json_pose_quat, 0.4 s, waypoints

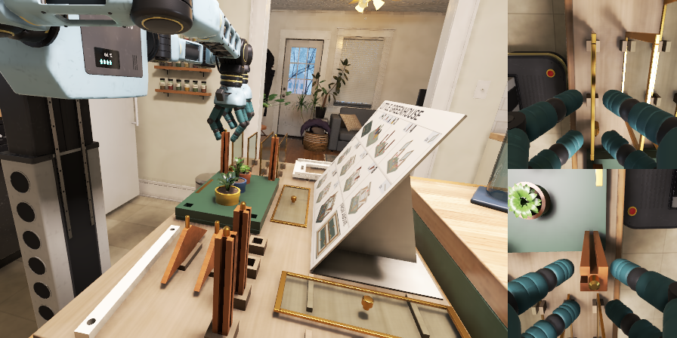R 359 130 150, -2 -1 -100, -100 1 2, 26, tips 19 -21 131, 19 21 131, -19 18 130, -19 -18 130. L 344 286 160, 3 0 -100, 100 0 3, 14, tips 19 15 131, 19 -15 131, -19 -15 131, -19 15 131. Base. Camera 591 -596 295, -19 93 -30, 97 22 7
{"right": {"position": [0.359, 0.130, 0.150], "rotation": [0.010, 0.704, -0.710, -0.004], "gripper": 0.026, "thumb": [0.019, -0.021, 0.131], "index": [0.019, 0.021, 0.131], "middle": [-0.019, 0.018, 0.130], "ring": [-0.019, -0.018, 0.130]}, "left": {"position": [0.344, 0.286, 0.160], "rotation": [0.013, 0.708, 0.706, 0.011], "gripper": 0.014, "thumb": [0.019, 0.015, 0.131], "index": [0.019, -0.015, 0.131], "middle": [-0.019, -0.015, 0.131], "ring": [-0.019, 0.015, 0.131]}, "base": [0.000, 0.000, 0.000]}

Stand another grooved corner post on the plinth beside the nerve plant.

{"right": {"position": [0.359, 0.130, 0.169], "thumb": [0.018, -0.021, 0.131], "middle": [-0.019, 0.020, 0.131], "ring": [-0.019, -0.021, 0.131]}, "left": {"gripper": 0.015, "thumb": [0.019, 0.015, 0.132], "ring": [-0.019, 0.016, 0.131]}}
